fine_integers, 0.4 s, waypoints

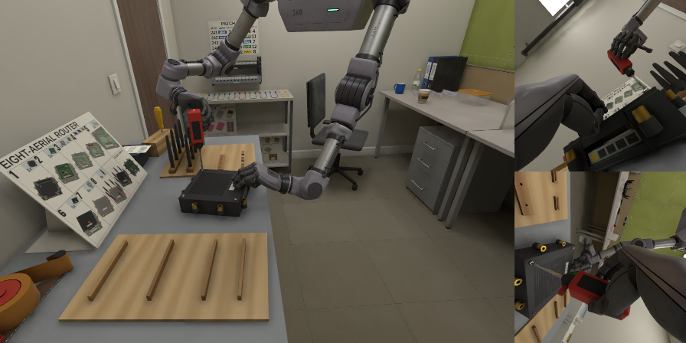R 410 -257 1080, 65 62 -45, -71 70 -8, 36, tips 12 13 124, 22 65 125, 5 64 125, -12 63 122, -31 61 109. L 438 -82 931, 54 -76 -38, -22 31 -93, 0, tips 16 -51 114, 21 -57 127, 5 -50 125, -11 -51 122, -29 -52 109. Base. Camera 1012 408 1366, -72 -51 -47, -57 82 -3
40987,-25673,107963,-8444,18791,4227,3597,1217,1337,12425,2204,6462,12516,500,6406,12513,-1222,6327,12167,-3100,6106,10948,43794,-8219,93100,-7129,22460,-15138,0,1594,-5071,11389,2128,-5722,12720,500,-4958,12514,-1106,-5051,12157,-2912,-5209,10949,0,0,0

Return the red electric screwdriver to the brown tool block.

40987,-25673,107963,-8548,18811,4178,2160,1463,5341,11237,2011,4553,11761,500,5327,12129,-1219,5886,12037,-2994,5777,10835,43238,-8115,92900,-7120,22501,-15082,0,1330,-3724,11946,2125,-5506,12643,500,-4885,12485,-1158,-5124,12159,-2912,-5188,10949,12,0,0
